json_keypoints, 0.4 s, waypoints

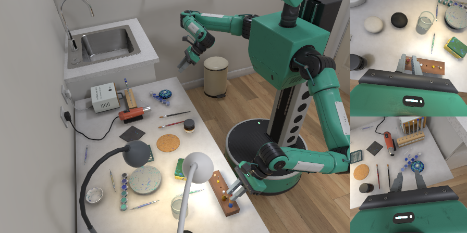R 542 -207 959, 69 -15 -71, -21 -98 1, 34. L 638 536 864, 65 -3 -76, -5 -100 -1, 17. Base. Camera 937 931 1697, -21 -71 -67, -93 35 -8
{"right": {"points": [459.1, -188.9, 1044.5, 547.2, -180.5, 959.0, 536.0, -233.5, 959.4]}, "left": {"points": [559.9, 540.0, 955.6, 636.6, 517.9, 864.1, 638.6, 554.7, 864.3]}, "base": [0.0, 0.0, 0.000]}

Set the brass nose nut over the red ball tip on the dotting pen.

{"right": {"points": [458.6, -189.1, 1044.8, 546.7, -180.7, 959.4, 535.4, -233.7, 959.7]}, "left": {"points": [555.0, 540.5, 957.1, 631.9, 518.5, 865.8, 633.8, 555.2, 866.0]}}
